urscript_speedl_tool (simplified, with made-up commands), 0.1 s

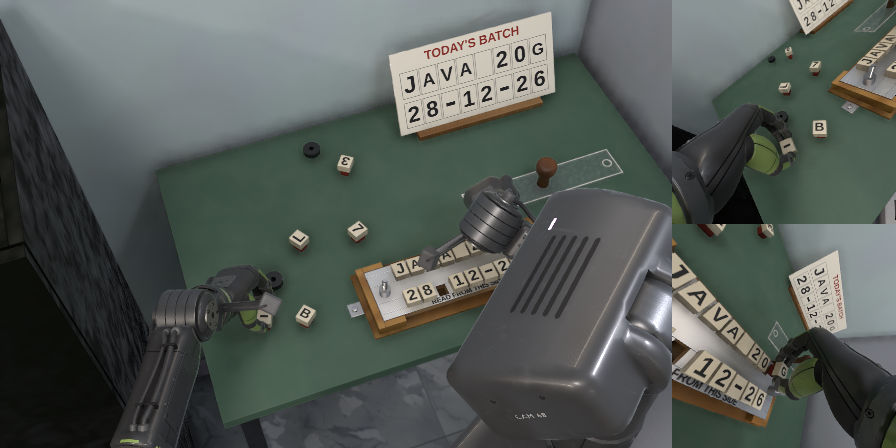R 204 1064 748, 47 88 11, -29 3 96, 20, tips 15 29 124, 24 64 126, 6 64 125, -10 43 56, -22 42 51. L -164 1096 622, 25 97 0, -5 1 -100, 21, tips 15 -29 124, 24 -64 125, 7 -65 125, -10 -42 56, -22 -42 51. Base. Camera 1130, -4 81 58, 100 5 0

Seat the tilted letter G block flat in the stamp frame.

right: speedl(in_tool([0.014, 0.004, 0.030, 0.00, 0.00, 0.00]), a=5)
right: rq_move(241)
right: set_thumb([0.000, 0.000, 0.000])
right: set_index([0.000, 0.000, 0.000])
right: set_middle([0.000, 0.000, 0.000])
right: set_ring([0.000, 0.000, 0.000])
right: set_little([0.000, 0.000, 0.000])
left: speedl(in_tool([0.000, 0.000, 0.000, 0.00, 0.00, 0.00]), a=5)
left: rq_move(240)
left: set_thumb([0.000, 0.000, 0.000])
left: set_index([0.000, 0.000, 0.000])
left: set_middle([0.000, 0.000, 0.000])
left: set_ring([0.000, 0.000, 0.000])
left: set_little([0.000, 0.000, 0.000])
set_base([0.000, 0.000, 0.00])
